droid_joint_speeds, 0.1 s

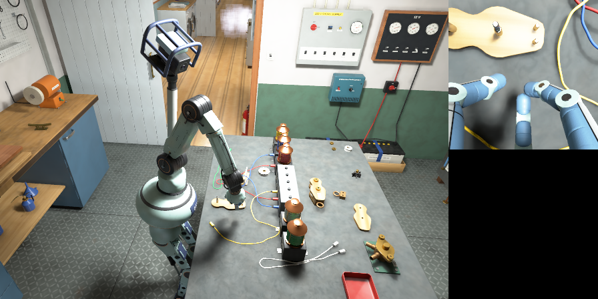R joints 29 16 131 35 39 -33, 332 -96 93, 9 31 -94, 90 -43 -6, 18, tips 0 -32 146, 8 5 147, -8 5 146. Torso joints 309. Base. Camera 352 -1206 1196, -7 82 -57, 100 9 1

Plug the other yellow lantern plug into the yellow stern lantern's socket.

[0.28, 0.11, -0.15, -0.30, 0.42, -1.00, 0.87, 0.000, 0.000, 0.000, 0.000, 0.000, 0.000, 0.000, 0.000, 0.000, 0.000, 0.000, 0.000, 0.00]
